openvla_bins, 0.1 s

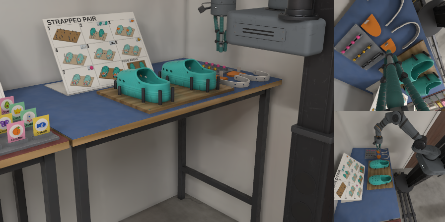R 226 -259 1761, 0 95 31, 72 22 -65, 16. Base. Camera 449, 0 -95 -32

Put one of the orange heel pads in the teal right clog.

129 142 137 128 130 129 32 128 128 128
